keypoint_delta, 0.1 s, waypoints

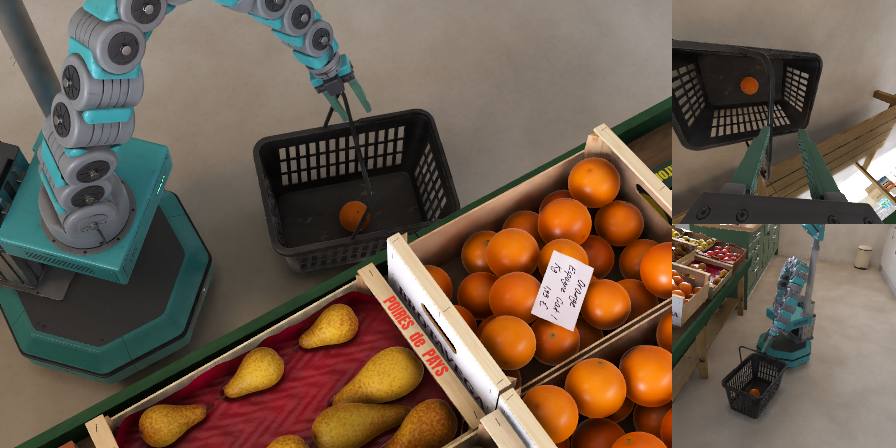R 73 1625 993, 43 89 -18, 90 -40 20, 40. Camera 2066, 2 91 41, 100 -2 0

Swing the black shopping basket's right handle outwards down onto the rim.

R482519486504501512502498511
